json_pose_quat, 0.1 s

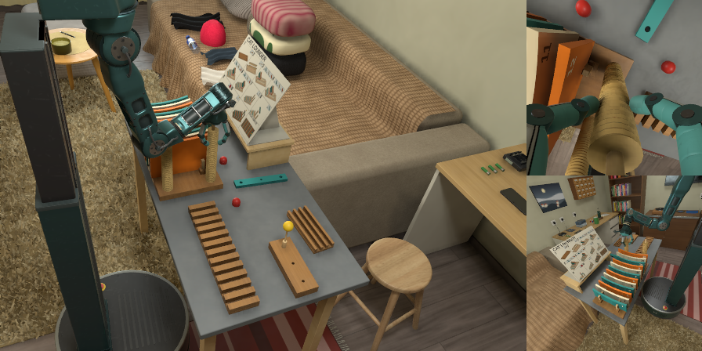R 394 210 986, 0 -1 -100, -3 -100 1, 36, tips 0 -27 152, 24 14 152, -22 13 152. Base. Camera 27 -1074 2014, 31 68 -66, 94 -32 11
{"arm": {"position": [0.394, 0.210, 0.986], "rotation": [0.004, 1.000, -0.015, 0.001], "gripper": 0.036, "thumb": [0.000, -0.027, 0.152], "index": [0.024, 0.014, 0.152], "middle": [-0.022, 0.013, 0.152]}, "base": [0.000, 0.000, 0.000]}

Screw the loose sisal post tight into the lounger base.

{"arm": {"position": [0.395, 0.209, 0.986], "rotation": [0.001, 0.978, 0.207, -0.003], "gripper": 0.018, "thumb": [0.000, -0.004, 0.141], "index": [-0.004, -0.002, 0.135], "middle": [0.005, -0.003, 0.135]}}
